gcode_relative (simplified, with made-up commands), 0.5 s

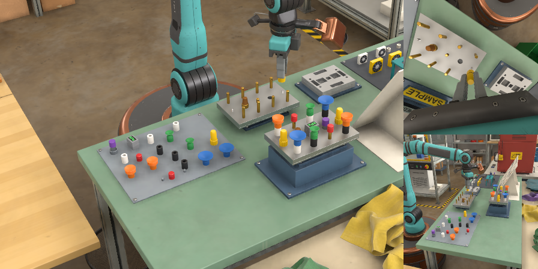R 559 211 108, 0 0 -100, -91 42 0, 15. Camera 2078 -113 1068, -80 5 -60, 11 99 -6

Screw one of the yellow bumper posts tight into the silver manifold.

G91 G1 X-0.7 Y0.1 Z-14.6 A0.0 B0.0 C0.0 S7.8
